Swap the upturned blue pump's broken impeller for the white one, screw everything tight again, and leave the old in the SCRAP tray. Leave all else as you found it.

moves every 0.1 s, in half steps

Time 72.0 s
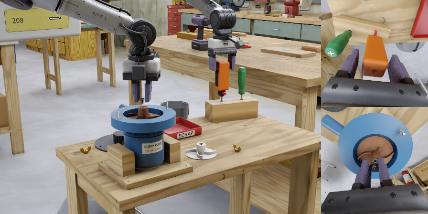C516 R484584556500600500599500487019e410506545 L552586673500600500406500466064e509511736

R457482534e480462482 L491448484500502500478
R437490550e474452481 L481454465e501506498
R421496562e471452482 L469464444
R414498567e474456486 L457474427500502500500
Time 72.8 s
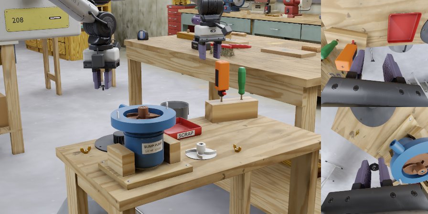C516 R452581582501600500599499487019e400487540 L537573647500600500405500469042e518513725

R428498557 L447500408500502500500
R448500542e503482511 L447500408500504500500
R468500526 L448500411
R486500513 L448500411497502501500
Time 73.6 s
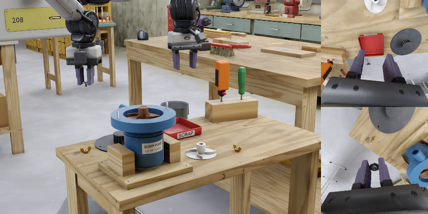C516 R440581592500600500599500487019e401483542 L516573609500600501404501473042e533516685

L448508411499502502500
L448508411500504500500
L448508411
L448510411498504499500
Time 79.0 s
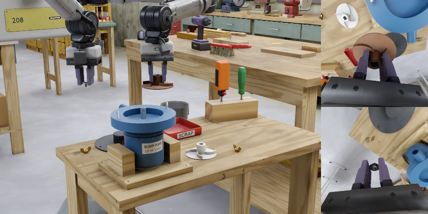C516 R440581592500600500599500487019e400483542 L495579592500600499400500497026e533521664

L525544588502514501500
L524556581502514501500
L523564580501514498500
L523566580501514498500
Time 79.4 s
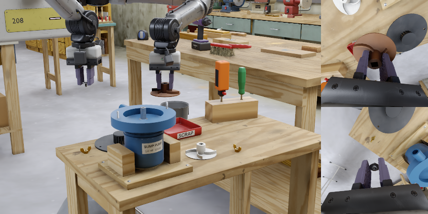C516 R440581592500600500599500487019e400483542 L501591611500600500400500508026e533523683

L523568580500514500500
L522568578500514500500
L522564573500514500500
L518558560500512500500
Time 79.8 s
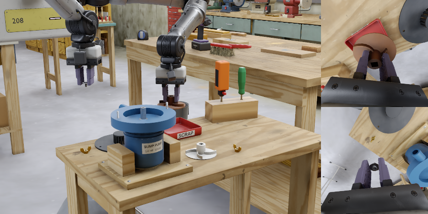C516 R440581592500600500599500487019e400483542 L506606628500600500402500518026e530524698

L513550543500508500500
L506534522
L502520508
hold
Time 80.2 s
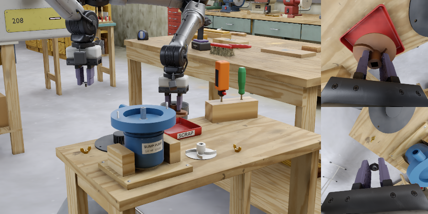C516 R440581592500600500599500487019e400483542 L507614634500600500402500522026e528525701

L500502500
hold
hold
L502506501
L503516504
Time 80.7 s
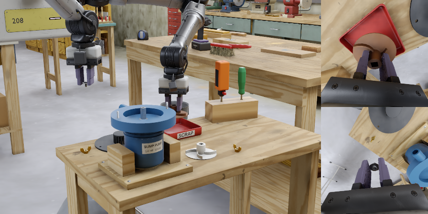C516 R440581592500600500599500487019e400483542 L507615634500600500402500522026e528526701

L503530504
L503540504500502500500
L502548501e504514475
L499548502
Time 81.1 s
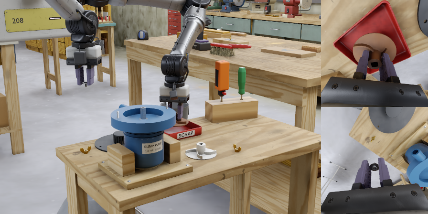C516 R440581592500600500599500487019e400483542 L508623635500600500403500522026e529528697

L500540500
L499530502
L500518500
L502508501500500500516
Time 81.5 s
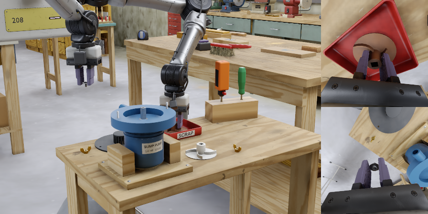C516 R440581592500600500599500487019e401483542 L508630635500600500403500523026e529532694

hold
L500500500
hold
hold
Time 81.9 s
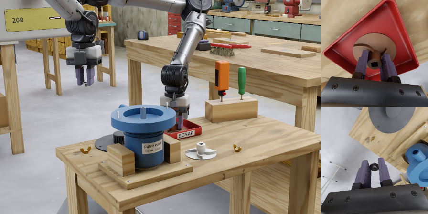C516 R440581592500600500599500487019e401483542 L508631635500600500403500523033e529532694

hold
hold
hold
L500492500
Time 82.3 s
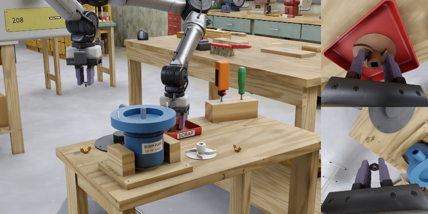C516 R440581592500600500599500487019e401483542 L508630635500600500403500523042e529532694

L500484500
L501470498
L503458495500498500500
L510458478
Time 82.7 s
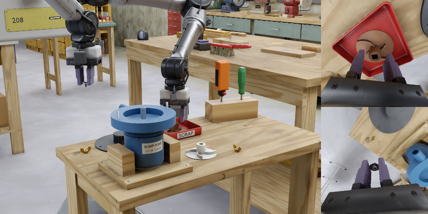C516 R440581592500600500599500487019e401483542 L508623634500600500402500522042e529529696

L516466458500496500500
L524478434500492500500
L531488417500492500500
L534494407500492500500
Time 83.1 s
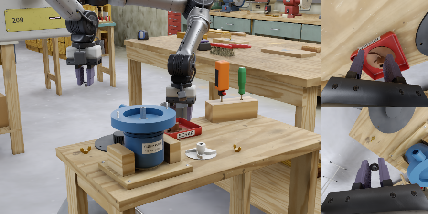C516 R440581592500600500599500487019e401483542 L514619619500600500401500517042e531530688

L536496404500490500500e508512418
L537496402500490500500e505508414
L536496404501490498500
L533498409501490498500
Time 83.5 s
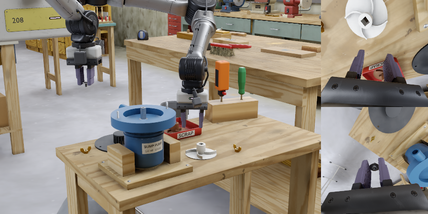C516 R440581592500600500599500487019e401483542 L522618597500600501400500509042e532532670

L530502419498490499500
L522508437
L516514458500496500500
L508514481
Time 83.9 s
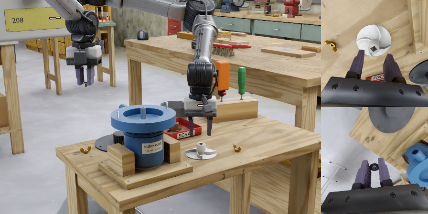C516 R440581592500600500599500487019e401483542 L526620585500600500400500505042e530536658

L503512495
hold
hold
hold
L500506500
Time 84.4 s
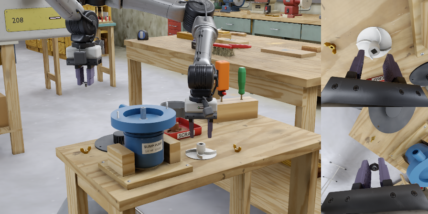C516 R440581592500600500599500487019e401483542 L527621584500600500400500504042e530537657

L500512500
L500522500
L500530500
L500536500e493512487
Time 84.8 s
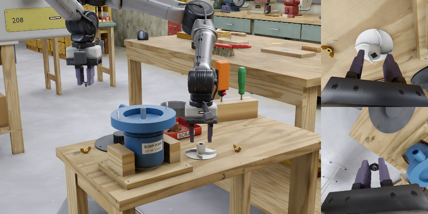C516 R440581592500600500599500487019e401483542 L527626584500600500400500504042e529539655

L500534500
L501524498
L500514500
L500506500
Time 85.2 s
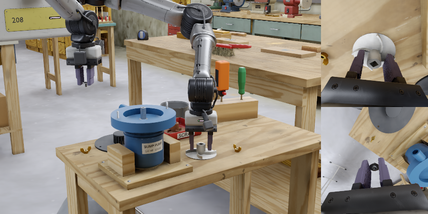C516 R440581592500600500599500487019e401483542 L527631584500600500400500504042e527541653

hold
L500500500
L500500500500500500460
L500500500500500500460
L500500500500500500460
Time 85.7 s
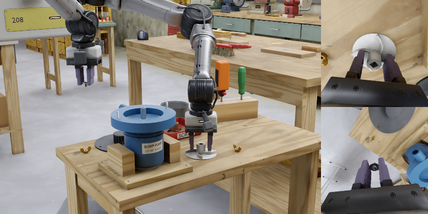C516 R440581592500600500599500487019e401483542 L527632584500600500400500504041e527541653

L500500500500500500460
hold
hold
hold
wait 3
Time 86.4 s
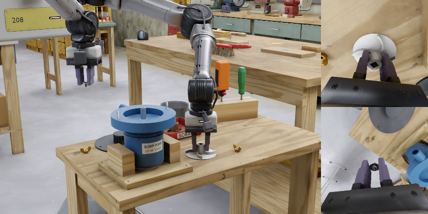C516 R440581592500600500599500487019e401483542 L527632584500600500400500504027e527541653

L500492500
L500482500
L500464500
L498446499500502500500
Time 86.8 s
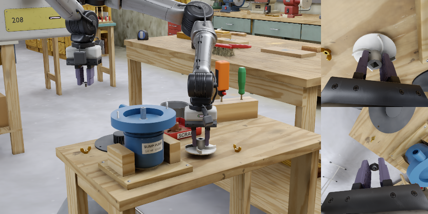C516 R440581592500600500599500487019e401483542 L527626584500600500400500505027e528539655

L494426494
L490412493500502500500
L489404492500504500500e513452509
L487400491500504500500e511450508
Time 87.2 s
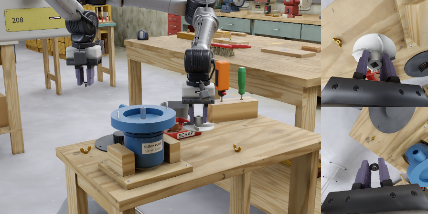C516 R440581592500600500599500487019e401483542 L524606583500600500400500507027e531530658

L487398491500504500500e509454512
L487400491502506501500e507458508
L483404486502506501500e504462500
L474414481500504500500e502466492
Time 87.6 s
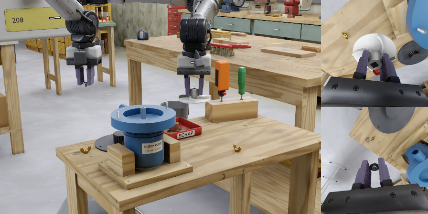C516 R440581592500600500599500487019e401483542 L522587581500600500401500511027e533521659

L459436471500504500500e498476474
L444460461500504500500e493484453
L427480449500504500500
L417494444500506500500
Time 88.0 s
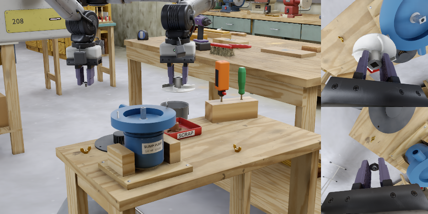C516 R440581592500600500599500487019e400484542 L510577573501600500401501514027e531517650

L413500442499506502500
L415502443499504502500
L426504449500504500500
L437510457500504500500e473500440
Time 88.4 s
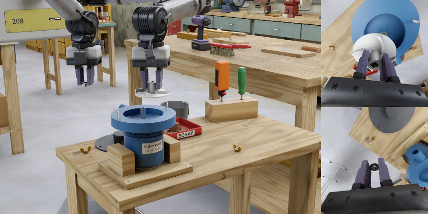C516 R440581592500600500599500487019e400484542 L490577559500600500402500518027e526519634

L457516470e478504456
L475518482
L489518494
L498514499
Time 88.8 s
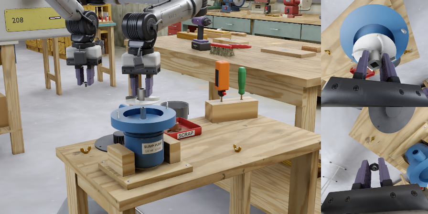C516 R440581592500600500599500487019e401483542 L485581556500600500402500518027e522521627

hold
hold
hold
L500502500
L500506500500502500500
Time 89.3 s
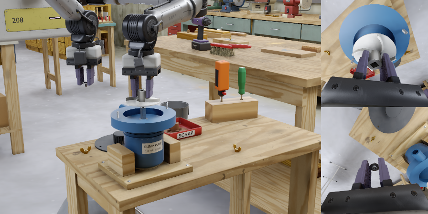C516 R440581592500600500599500487019e401483542 L485582556500600500402500518027e522522627

L501510498
L501514498
L500516500
L500516500
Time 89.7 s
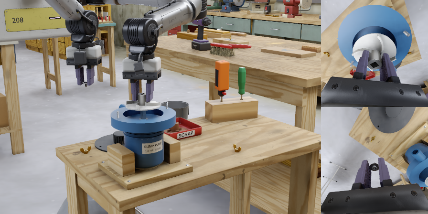C516 R440581592500600500599500487019e401483542 L485585556500600500402500519027e522523627

L500512500
L500506500
L500502500
hold
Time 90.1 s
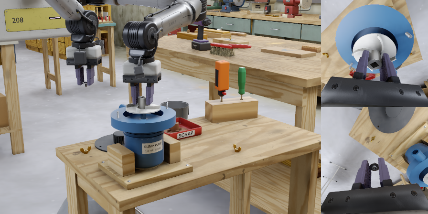C516 R440581592500600500599500487019e401483542 L485587556500600500402500519027e522524627

hold
L500504500
L500510500
L500518500
L500524500
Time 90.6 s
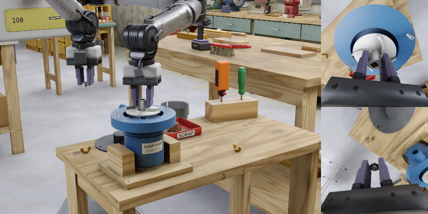C516 R440581592500600500599500487019e401483542 L485589556500600500402500519027e521525627

L500526500
L500522500
L500514500
L500506500500500500515
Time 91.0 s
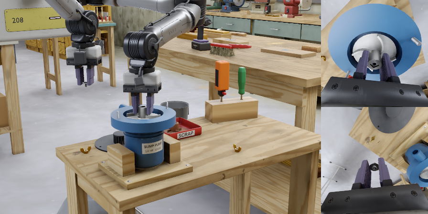C516 R440581592500600500599500487019e401483542 L485593556500600500402500519027e521528627

L500502500
hold
hold
hold
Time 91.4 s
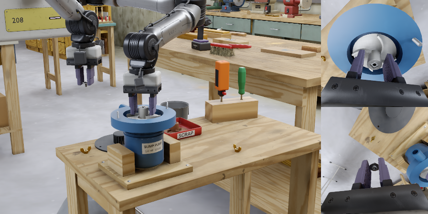C516 R440581592500600500599500487019e401483542 L485594556500600500402500519042e521528626

hold
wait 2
L500492500
L500482500
L500468500
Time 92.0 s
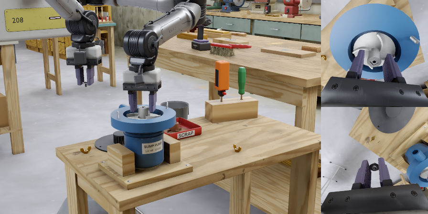C516 R440581592500600500599500487019e401483542 L485591556500600500402500519042e521527627

R501500498 L503456504e507470504
R511500492 L511454517500498500500
R523498483 L522458535500494500522
R542498468 L535470557500492500500
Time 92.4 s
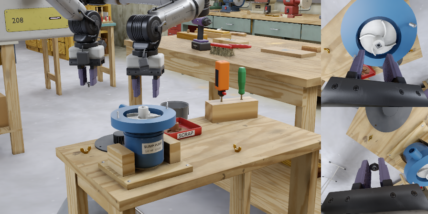C516 R444581589500600500599500487019e400484541 L488581561500600500401500516042e524521631

R559498454 L543480576500490500500
R572498443e503520495 L550488588502488501500
R579496438e506524497 L554490593502488501500
R583496435e512530499 L555490596500488500500
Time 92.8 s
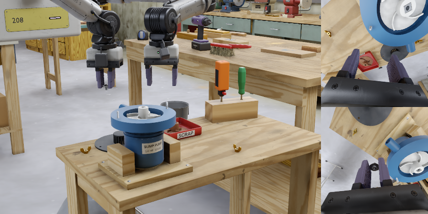C516 R457580578500600500599500487019e401489540 L498579578500600500400500509061e532519651

R581496434e516532504 L553490595500488500500
R581496434e522536510 L553492595502488501500
R580498436e526540514 L552492594502488501500
R573502444e528538520 L553490595500488500500
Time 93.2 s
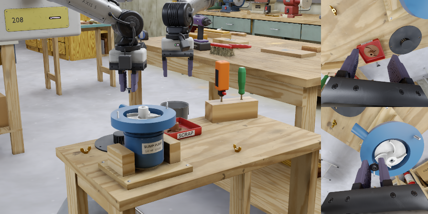C516 R477579562500600500599500487019e405497541 L511576602500600500400500498064e534517676

R560508453 L554490593501488498500
R540514467 L553490595501488498500
R524518481 L554490593500488500500
R511518492 L554490593502488501500
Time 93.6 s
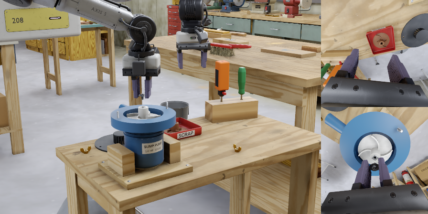C516 R485582555500600500599500487019e410505545 L523574623500600500401500489064e529515700

R503514499 L553490595502488501500
R500506500 L552490594500488500500
L552492594500488500500
L554492593501488498500
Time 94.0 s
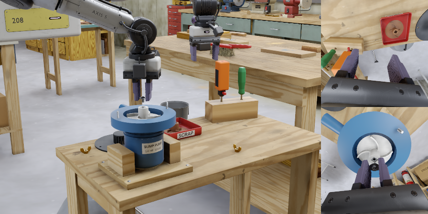C516 R485584555500600500599500487019e410506545 L535572643500600500402500480064e520513721

L554490593501486498500e455498567
L554490593500486500500e455500562
L554490593502488501500e457500554
L548494585502490501500e466498543
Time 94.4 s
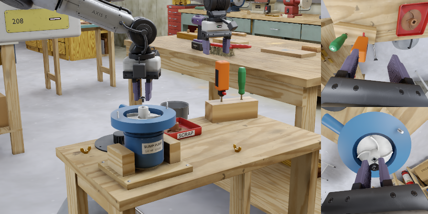C516 R485584555500600500599500487019e410507545 L547570664499600500404499471064e510513734

L541502572500490500500e471498532
L528512549501494498500e482498520
L516518529501496498500e493500510
L509516512e498500504
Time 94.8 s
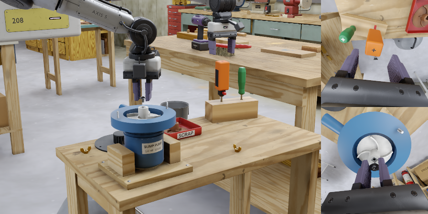C516 R485584555500600500599500487019e410506545 L552572673500600500406500466064e506512739

L503512504e503500499
Le503500499
L498502499
hold
hold
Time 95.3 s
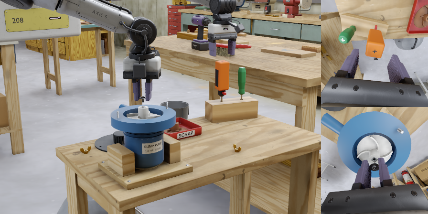C516 R485584555500600500599500487019e410506545 L552574674500600500406500466064e506512739

R500502500 L501506498
R500506500 L501516498
R500510500 L499528497
R500514500 L499538497
